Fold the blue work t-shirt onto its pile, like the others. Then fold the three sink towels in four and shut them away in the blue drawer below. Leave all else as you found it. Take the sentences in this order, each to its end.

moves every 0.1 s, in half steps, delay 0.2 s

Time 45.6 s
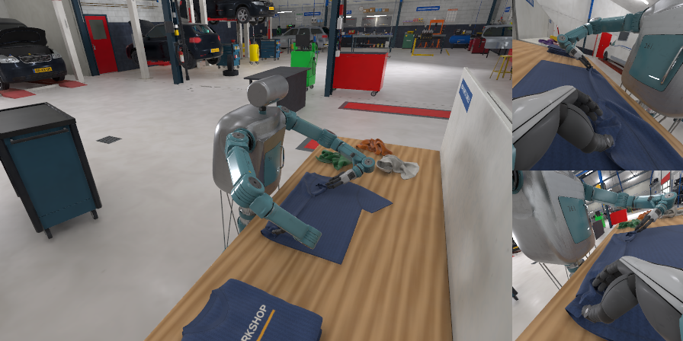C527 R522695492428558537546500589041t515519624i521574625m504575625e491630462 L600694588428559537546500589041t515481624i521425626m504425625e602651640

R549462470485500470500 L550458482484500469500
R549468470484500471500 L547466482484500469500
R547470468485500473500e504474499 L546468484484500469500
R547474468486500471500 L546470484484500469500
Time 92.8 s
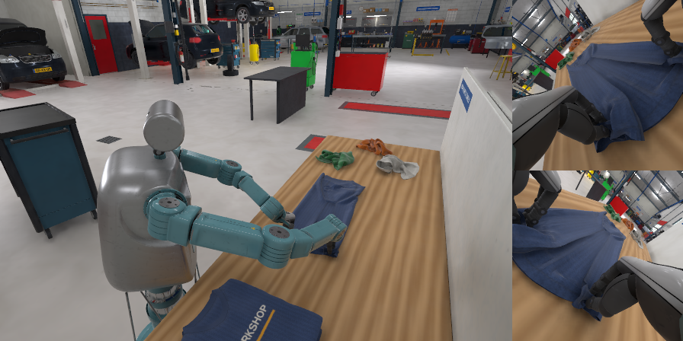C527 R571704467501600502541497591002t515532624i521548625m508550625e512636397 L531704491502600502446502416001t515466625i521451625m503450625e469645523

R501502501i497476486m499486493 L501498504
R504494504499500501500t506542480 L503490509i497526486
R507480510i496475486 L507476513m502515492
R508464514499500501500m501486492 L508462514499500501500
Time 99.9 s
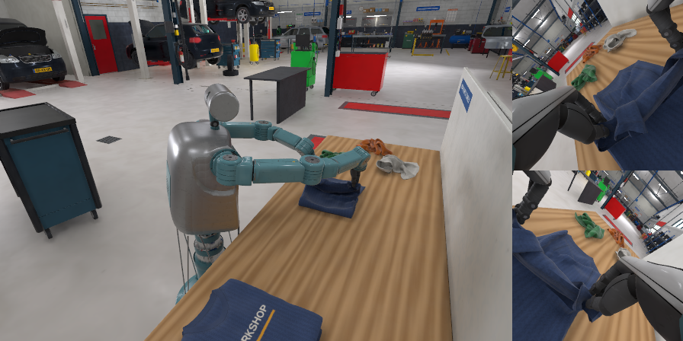C527 R617678553501600503542496591002t514532625i521547625m504550626e550626488 L573678577502600503447504415001t515466625i521450625m504450626e507626607

B527523500
B535531500
B538533500
B535531500
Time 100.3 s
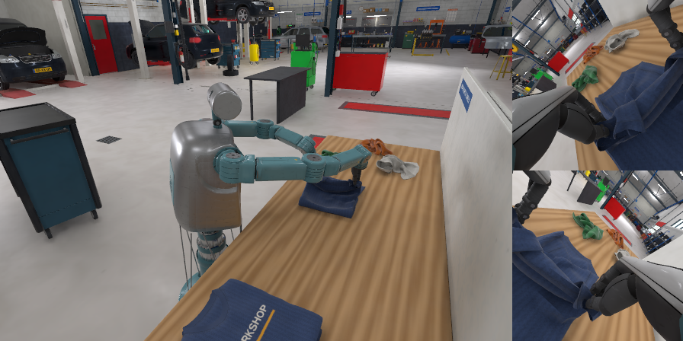C527 R622678562501600504542496591002t514532625i521547625m504550626e557626500 L578677587502600503447504416001t515466625i521450625m504450626e514626619

B528524500
B517514500
hold
hold
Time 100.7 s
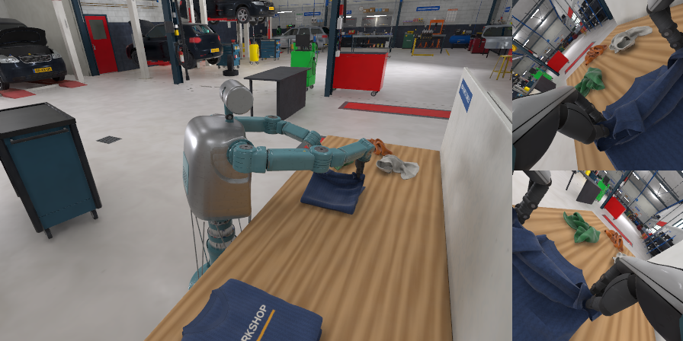C527 R632678579501600503542497591002t514532625i521547625m504550626e565626515 L588678604502600503447503415001t515466625i521450625m504450626e522626634

hold
hold
hold
hold
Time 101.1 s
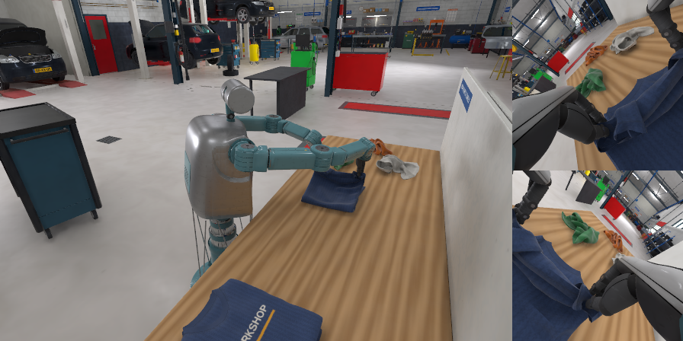C527 R632677579501600503542496591002t514532625i521547625m504550626e565626514 L588677604502600503447504416001t515466625i521450625m504450626e522626633

hold
hold
R499500499 L500500500
R497500497 L497500497 B501500501
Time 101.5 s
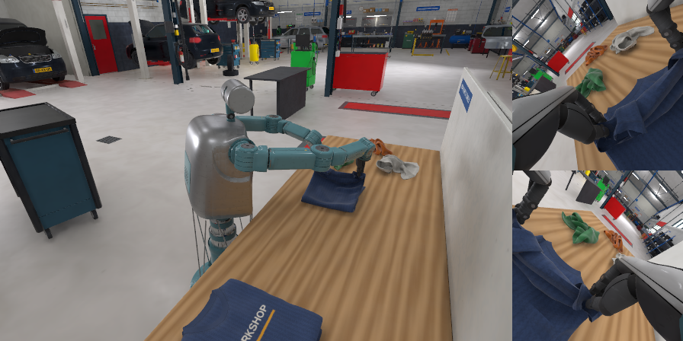C527 R632678579501600503542496591002t514532625i521547625m504550626e565626515 L588678604502600503447504415001t515466625i521450625m504450626e522626633

R496500493 L493500493 B503501501
R493500490 L493500490 B505501501
R490502487 L492500489 B507502502
R488500484500502500500 L489500486500502500500 B508502503
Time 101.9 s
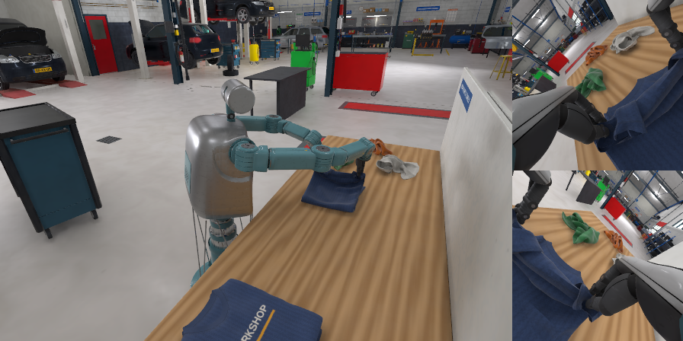C527 R632678579501600503542496591002t514532625i521547625m504550626e566626512 L587678604502600503447504415001t515466625i521450625m504450626e523626634

R485500481 L486500486 B509502503
R483500480 L483500483 B510502503
R481500477 L482500478500502500500 B511503503
R479500476500502500500 L481500477 B512503504
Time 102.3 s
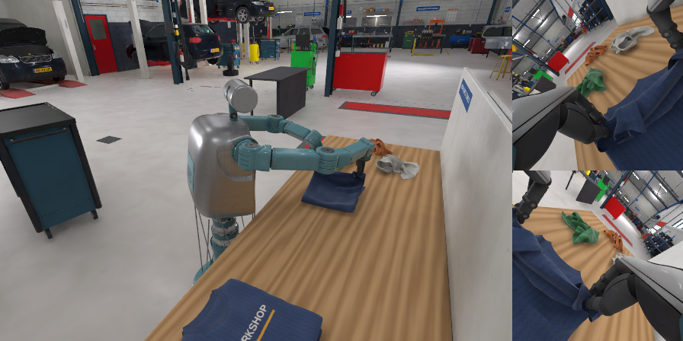C527 R632678579502600503542496591002t514532625i521547625m504550626e571625507 L588678604503600503447504415001t515466625i521450625m504450626e525627637

R478500474 L481500477 B513504504
R478500471 L478500474500502503500 B514504504
R476500470501502501500 L478502474 B515504504
R475500468 L478500471500502500500 B515504505
